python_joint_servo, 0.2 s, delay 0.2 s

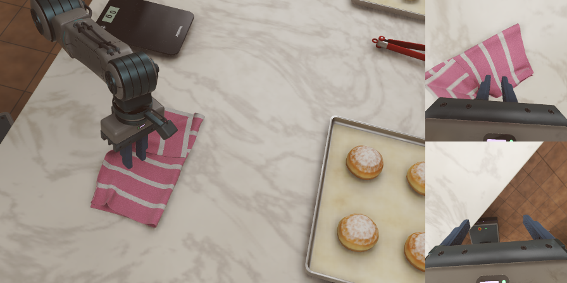R joints 48 0 68 0 -116 0, 725 -240 184, 0 0 -100, 0 -100 0, 110. L joints 26 5 87 5 -110 11, 620 280 69, 5 0 -100, 20 -98 1, 22. Torso joints 916. Camera 1259 -33 990, -51 39 -77, 51 86 10
right.servo_j([0.835, 0.000, 1.188, 0.001, -2.020, 0.001])
right.gripper.move(0.110)
left.servo_j([0.449, 0.091, 1.522, 0.092, -1.914, 0.194])
left.gripper.move(0.022)
torso.move(0.916)

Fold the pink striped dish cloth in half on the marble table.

left.servo_j([0.450, 0.254, 1.466, 0.241, -1.905, 0.630])
